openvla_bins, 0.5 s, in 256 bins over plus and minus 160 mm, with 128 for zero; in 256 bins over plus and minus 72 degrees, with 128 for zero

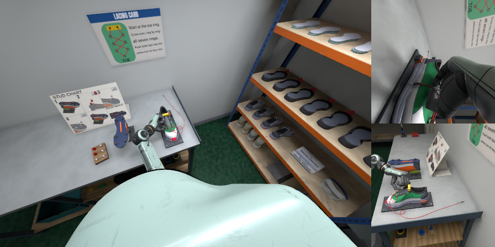R -154 9 897, 59 15 79, -28 -88 38, 2, tips 22 40 129, 24 72 130, 7 52 89, -13 49 80. Base. Camera 822, 0 -59 -81

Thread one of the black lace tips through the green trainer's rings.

129 128 128 128 128 128 0 128 132 128 129 123 127 128 128 128 128 128 128 128 128 128
